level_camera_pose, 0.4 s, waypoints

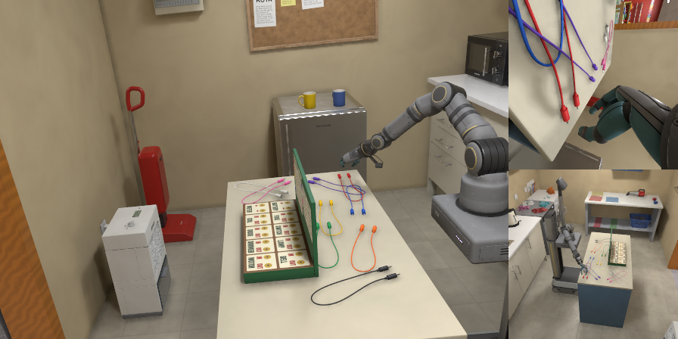R 334 703 1713, 1 71 71, -100 0 1, 17, tips 12 19 104, 13 59 105, 5 37 63. Base. Camera 756, -3 37 93, 100 9 0
R583676678501571571400500501017t500500500i500500500m500500500 B500500500

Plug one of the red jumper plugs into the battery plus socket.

R584687678500571571400500500017t500501500
